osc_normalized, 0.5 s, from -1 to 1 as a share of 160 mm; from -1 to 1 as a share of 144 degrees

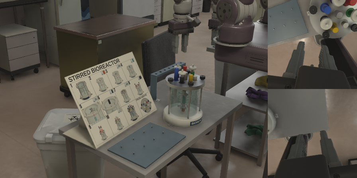R 356 -276 313, 0 0 -100, 1 -100 0, 30. L 323 111 370, 1 -1 -100, -44 -90 1, 30. Base. Camera -426 1274 782, 60 -69 -40, -76 -65 0

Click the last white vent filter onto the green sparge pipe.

[0.000, 0.002, 0.001, 0.000, 0.000, 0.000, 0.35, -0.014, 0.210, 0.002, 0.000, 0.000, 0.016, 0.36, 0.000, 0.000, 0.000]
